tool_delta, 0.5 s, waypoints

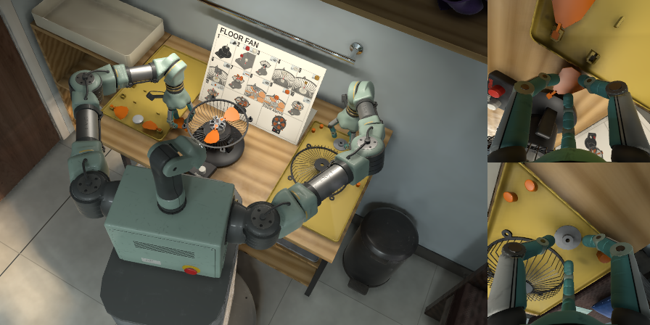R 427 1337 985, 0 100 0, 94 0 -34, 50, tips 0 -33 147, 29 16 146, -28 16 147. L -166 1337 1042, 4 99 -12, -52 13 85, 33, tips 0 25 147, 23 -12 148, -19 -12 147. Base. Camera 2167, 4 84 54, 100 -5 0

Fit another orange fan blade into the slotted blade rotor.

R500500500500500500501t500499500i500500500m499500500 L508511482500500500485t500475488i468518480m528517480
